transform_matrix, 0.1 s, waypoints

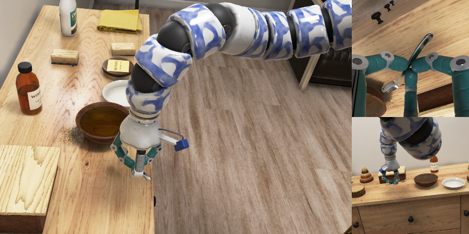R 428 249 75, 1 7 -100, 19 98 7, 6, tips 0 -12 132, 8 6 131, -9 6 131. Camera 56 654 688, 44 -63 -64, -75 -65 13
matrix: -0.981 0.191 0.015 0.428 0.192 0.979 0.073 0.249 0.000 0.075 -0.997 0.075; gripper: 0.006; thumb: 0.000 -0.012 0.132; index: 0.008 0.006 0.131; middle: -0.009 0.006 0.131

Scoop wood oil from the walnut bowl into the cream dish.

matrix: -0.953 0.303 0.024 0.442 0.304 0.945 0.122 0.247 0.014 0.123 -0.992 0.090; gripper: 0.003; thumb: 0.000 -0.012 0.131; index: 0.007 0.005 0.131; middle: -0.008 0.005 0.131
